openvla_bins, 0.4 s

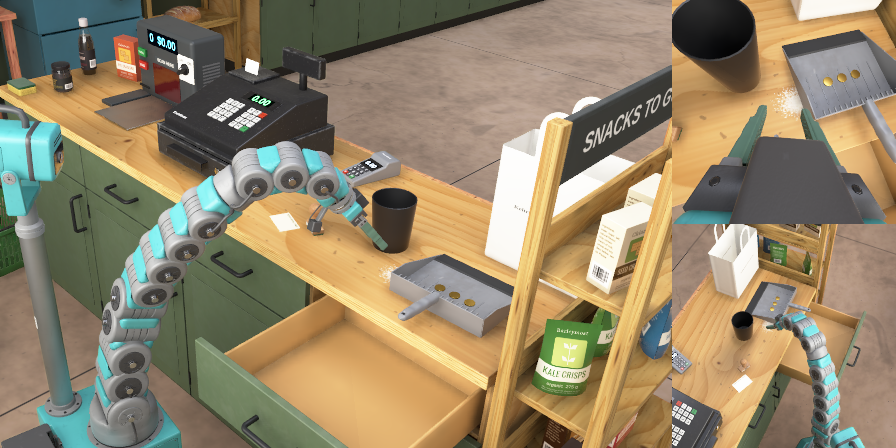R 89 32 1688, 53 57 63, 44 45 -77, 50. Camera 1181, 4 -86 -50

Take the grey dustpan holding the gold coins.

190 127 133 142 146 113 159
